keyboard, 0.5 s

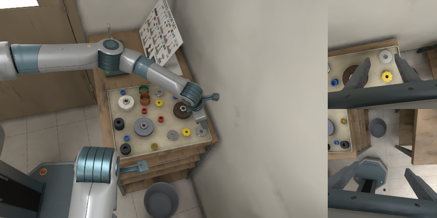R -91 678 120, 0 100 0, 7 0 -100, 128. L 255 888 485, 39 91 9, 21 1 -98, 67. Base. Camera 1020, 7 85 51, 100 -8 0

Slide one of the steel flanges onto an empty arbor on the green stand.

L> d11 f28 s2 q1 l2
